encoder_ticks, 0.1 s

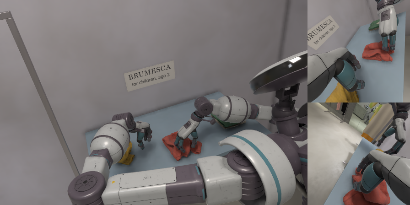R joints 82 26 -62 111 69 -73 -12, 595 116 77, 0 -1 -100, 11 99 -1, 40, tips 21 28 153, 30 88 155, 6 89 155. L joints 115 72 -93 107 98 -49 -18, 695 325 141, -1 1 -100, -65 76 1, 46, tips 22 -25 153, 30 -91 155, 6 -92 154. Torso joints 422. Base. Camera -309 608 1030, 80 -29 -53, -42 -90 -13
2981,2344,1340,3310,2833,1217,1915,40,21,28,153,30,88,155,6,89,155,3356,2863,992,3270,3158,1490,1848,46,22,-25,153,30,-91,155,6,-92,154,422,0,0,2048

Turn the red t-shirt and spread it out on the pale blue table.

2980,2344,1341,3310,2831,1218,1915,40,21,28,153,30,88,155,6,89,155,3355,2863,992,3269,3158,1490,1847,46,22,-24,153,30,-91,155,6,-92,154,422,0,0,2048
